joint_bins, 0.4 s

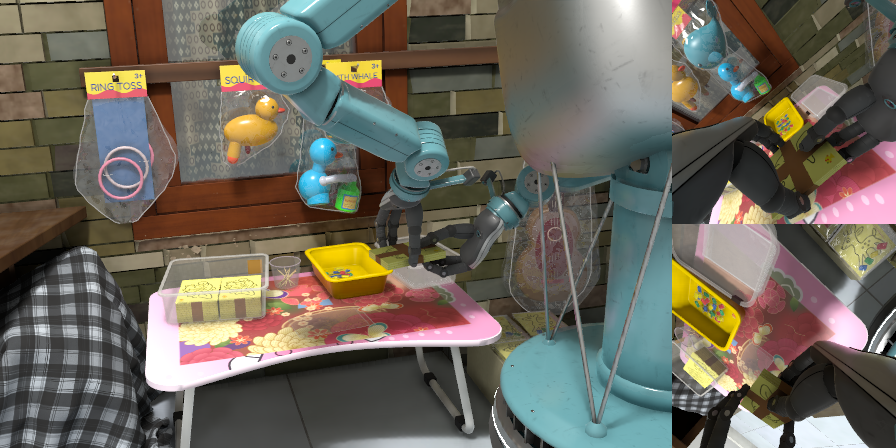R joints 30 0 -72 70 31 -22 147, 331 220 395, 12 99 -1, 0 -1 -100, 9, tips 15 32 125, 21 56 126, 4 56 126. L joints 20 64 -74 125 -33 -64 104, 326 267 404, 0 0 -100, -100 -9 0, 72, tips 14 -6 124, 21 -92 126, 4 -93 125. Torso joints 23. Camera -729 704 807, 91 -28 -29, -30 -95 -4

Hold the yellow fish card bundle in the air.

128 128 128 128 128 128 128 0 130 140 123 127 120 125 128 124 127 128 128 128 128 128 128 128 186 127 145 129 129 118 127 128 122 128 128
